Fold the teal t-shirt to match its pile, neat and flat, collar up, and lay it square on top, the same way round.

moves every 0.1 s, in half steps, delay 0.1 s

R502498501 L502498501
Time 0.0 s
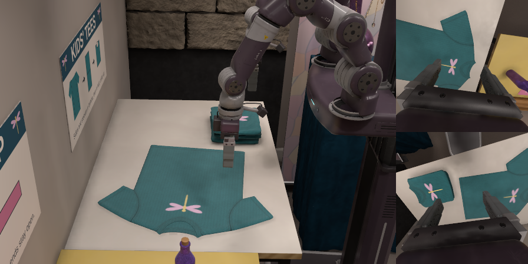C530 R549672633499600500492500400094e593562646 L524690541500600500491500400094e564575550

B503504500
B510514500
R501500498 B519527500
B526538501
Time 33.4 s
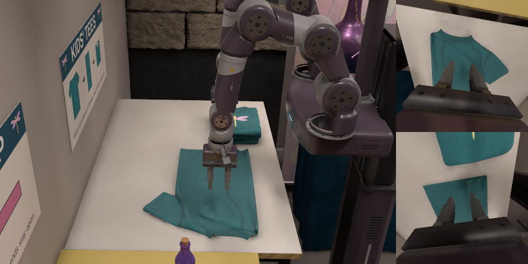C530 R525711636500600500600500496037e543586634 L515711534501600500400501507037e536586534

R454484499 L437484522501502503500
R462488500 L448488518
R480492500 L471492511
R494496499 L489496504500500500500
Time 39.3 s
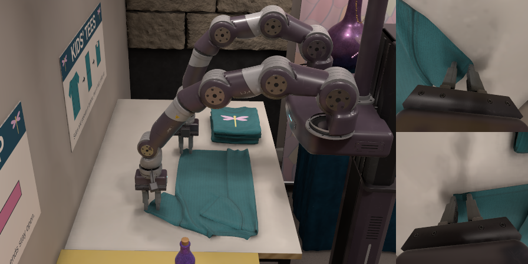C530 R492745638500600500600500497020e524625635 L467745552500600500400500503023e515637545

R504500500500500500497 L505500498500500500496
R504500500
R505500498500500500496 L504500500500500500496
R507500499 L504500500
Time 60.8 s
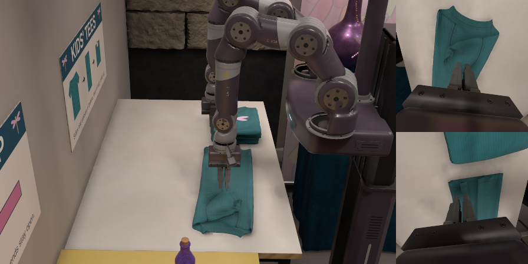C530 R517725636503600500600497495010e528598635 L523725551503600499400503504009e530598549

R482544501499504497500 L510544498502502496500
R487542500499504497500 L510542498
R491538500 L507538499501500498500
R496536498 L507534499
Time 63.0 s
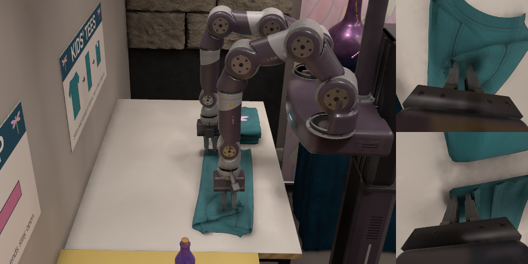C530 R516745636505600499600495492026e522617635 L528744550505600499400505505025e532617549

R510498498500500500507 L512502499500500500507
R510500498 L512500499
R510500498500500500507 L510502498501500498506
R512498499 L510502498
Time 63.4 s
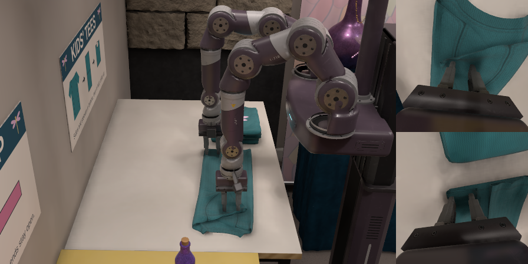C530 R517745636505600499600495492039e522617635 L530744550505600499400505505037e534617549

R512498499500500500506 L512502499500500500507
R509498500 L512502499
R507498499500500500507 L512502499501500498507
R510498498 L512500497
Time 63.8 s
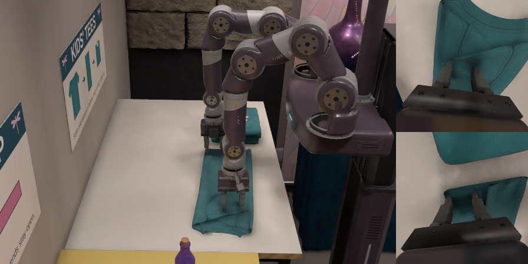C530 R519744636505600499600495492052e522617635 L531744550504600499400504505051e536617549

R510500498500500500507 L512500497501500498506
R510500498 L512502499
R510498498500500500507 L510502498498500499507
R507498499
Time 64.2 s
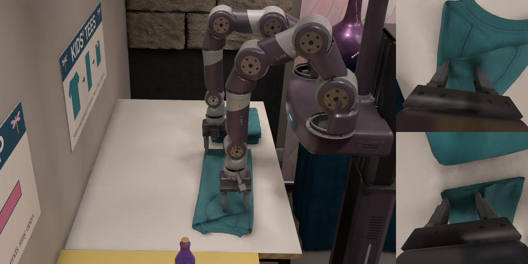C530 R521744635505600500600495492066e522617635 L533744550505600500400505505064e538617548

hold
hold
hold
R503494499 L504496500500498500500
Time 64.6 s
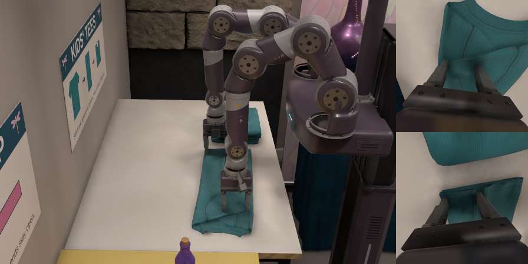C530 R521744635505600500600495492066e522617635 L533744550505600499400505505064e537617549

R503488499499500502500 L503490499502498501500
R503482499500500504500 L503486499501500503500
R503480499500500504500 L503482499500500504500
R503480499500500504500 L500480500500500504500
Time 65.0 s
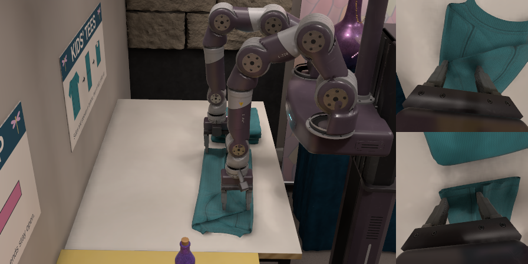C530 R521742635503600500600497492066e523615635 L533742550503600500400503505064e539615548

R500480500500500504497 L500480500500500504500
R500480500500494504500 L501478503501492503500
R499480502499484502497 L501476507501484503496
R494478504499476502500 L500474520499476502500
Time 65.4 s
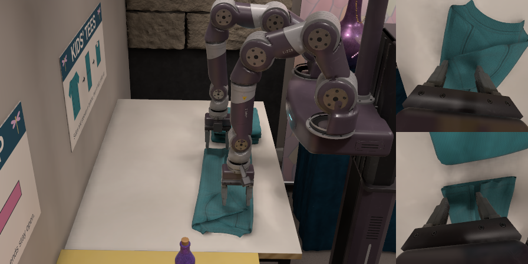C530 R521738635500600500600500495060e524611635 L533738550500600500400500501062e541611548

R488476508500472500497 L498470534500470500497
R482474511500470500500 L496468551501466498500
R476474513500468500496 L494468561500466500497
R476476513500470500500 L497472565500468500500
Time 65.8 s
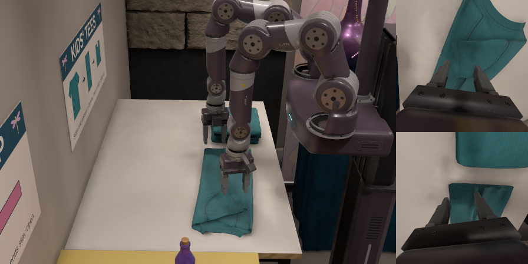C530 R518733637500600500599500516053e526606636 L532731559500600500402500478054e541605554

R477480512500474500500 L497476565501472498500
R478482510500474500496 L496478566503472499497
R476482513497470501500 L496480575502468501500
R476484513497470501500 L499482574500470500500
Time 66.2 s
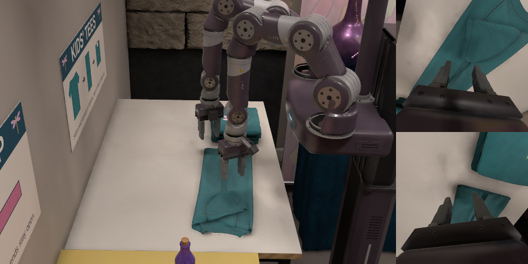C530 R513729640500600500593500536049e526603637 L531726573500600500410499457051e539600567

R488490508500482500500 L502490545501482498500
R497496503 L500496515
hold
hold
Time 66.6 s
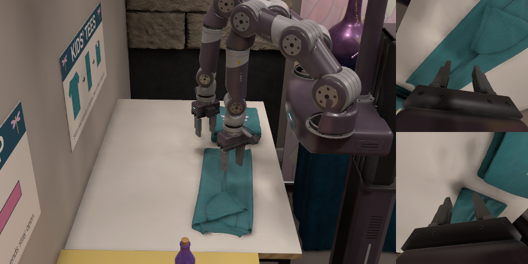C530 R510727642500600500589500546049e527601639 L531725581500600499415500447051e538598576

L502498496
hold
R500498500500496500496 L503498508499496502497
R494494504500482500500 L505496537500480500500
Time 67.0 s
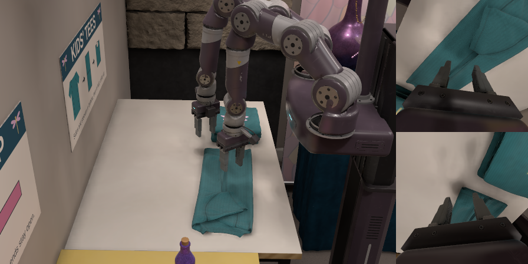C530 R510727642500600500589500547049e527601639 L531725581500600500415500447051e538597575

R488492508500472500497 L508494565500468500497
R487496509499474502500 L510494579500462500500e532504545
R492500507499480502500 L510494584500462500497e538506542
R496498505500484500500 L515496584496462498500
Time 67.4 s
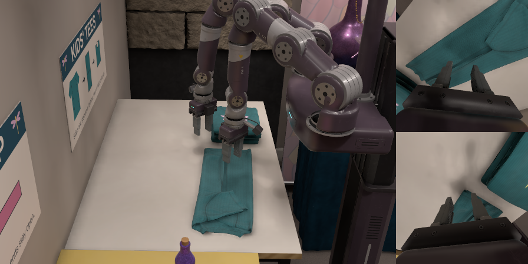C530 R507727643500600499579500561043e526601640 L532724594499600502429501429042e540597584

R494494504500484500496 L509490592494456499497
R496498505500484500500 L509494592495452502500
R495500506500484500500 L513496583499458502500
R496498505500484500500 L515498573502464501500
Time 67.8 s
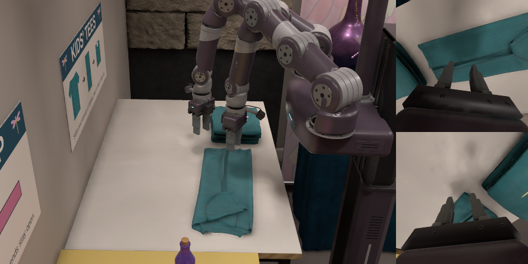C530 R506726645500600499571500570039e527602641 L535723612500600499452499412039e549599592

R497498503502484501496 L514498566503466499496
R497498503502486501500 L512498560503472499500
R497498501500488500500 L511498549502480501500
L505500527
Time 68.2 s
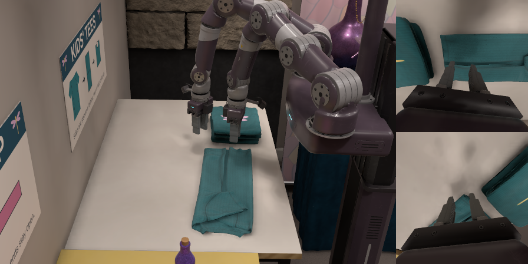C530 R505727646500600500563500578035e527602641 L537723627500600499473499404035e554603598

hold
L501498498
hold
hold
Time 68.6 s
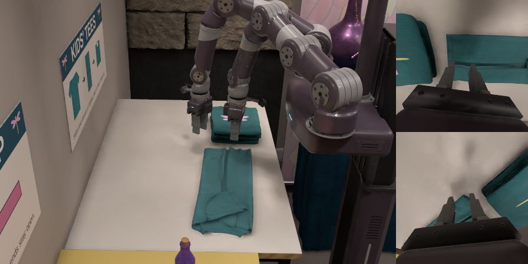C530 R505727646500600500562500579035e527602642 L537723629500600499475499403035e555605599

Le512520473
R500498500500496500500 L503500508500498500500
R500498500500492500500 L508502526500492500500
R500498500500490500500 L508504530500490500500
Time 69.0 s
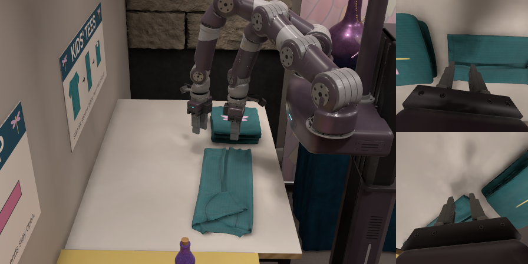C530 R505727646500600500560500580035e527602642 L537723630500600499477499403035e555605599

L504502520e505512504
Le522540457
Le525542450
R501496498500498500497 L504498502502498501497
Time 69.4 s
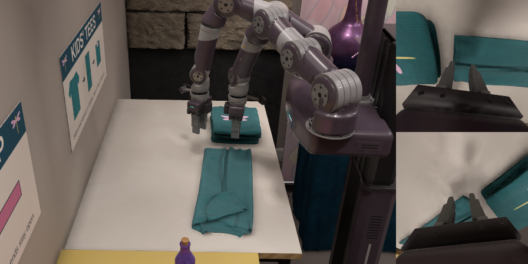C530 R504727646500600500557500582035e527603642 L538724634500600499480499402035e556608601

R501498498500500500500 L501498498500500500500
hold
hold
hold
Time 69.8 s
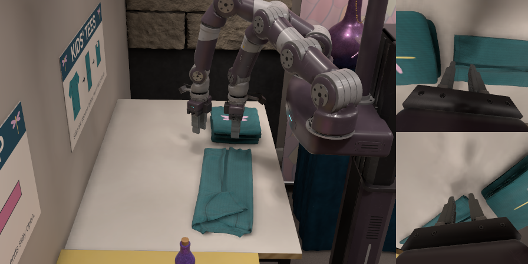C530 R504727646500600499557500582032e527602642 L538724634500600499480499402032e556608601

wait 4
Re502502501
hold
hold
hold
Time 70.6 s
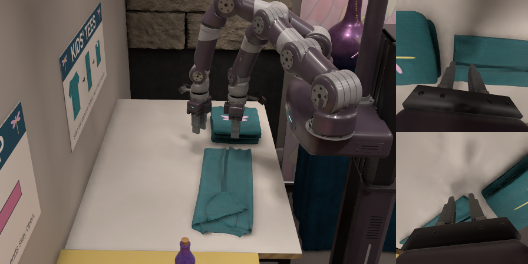C530 R504727646500600499557500582032e527603642 L538724634500600499480499402032e556608600

hold
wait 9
L502498496500500500497
L501500492504500500500
L500500485509498500500
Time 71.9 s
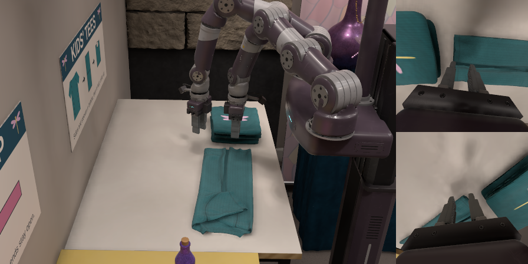C530 R504727646500600499557500582032e527603642 L538724634500600500480500402029e556608600

L498500479512498499500
L497500477512498499500
L498500475513498500500
L499500473514498498500
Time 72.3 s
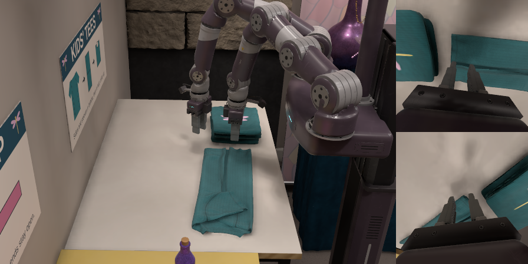C530 R504727646500600499557500582032e527603642 L537725629501600509482509402029e553604597

L500500476515498496500
L497500477514498498500
L497500479511500501500
L498500481508500501500
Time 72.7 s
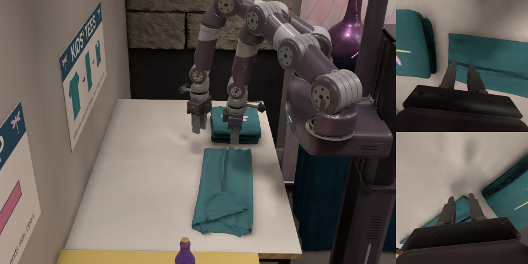C530 R504727646500600499557500582032e527603642 L536725625502598518483518403029e550603594

L499500488506500501500
hold
hold
hold
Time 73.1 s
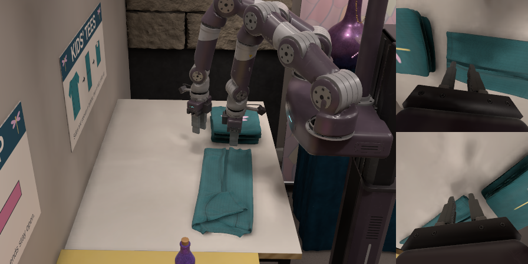C530 R504726646500600499557500582032e527603642 L536725623502598521483521404029e549602593

B496500500
B483500500
B468500500
B458500500
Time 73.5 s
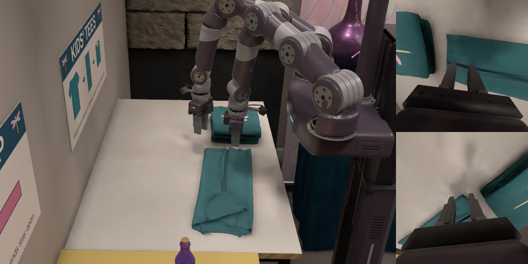C530 R507727646501600499557500582032e530602642 L539726623502598521483521404029e551602593

L513494495 B458500500
B468500500
B484500500
hold
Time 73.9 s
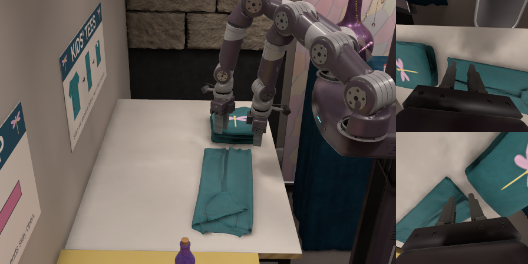C530 R526725645499600500557501582032e546602640 L558724621501598521483521404029e568602591

hold
hold
hold
hold
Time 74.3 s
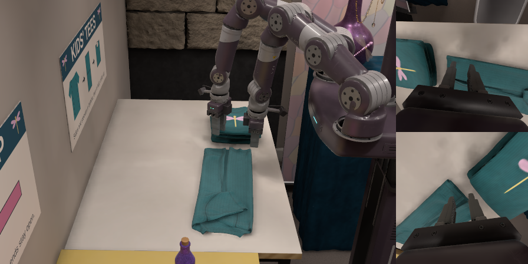C530 R523727645501600499557500582032e547603640 L554725622502598521483521404029e568602591

hold
hold
hold
hold
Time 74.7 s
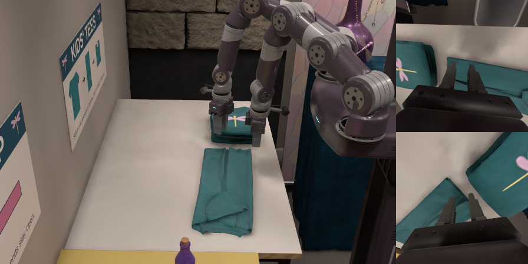C530 R524726645500600499557500582032e547603640 L556725621502598521483521404029e568602591

hold
hold
hold
hold
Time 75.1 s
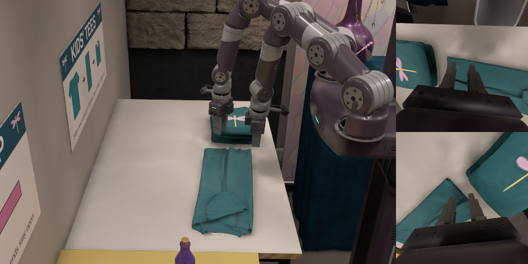C530 R524726645500600499557500582032e547603640 L556725621502598521483521404029e568602591

hold
hold
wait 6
R501498498
R494502495500498500500
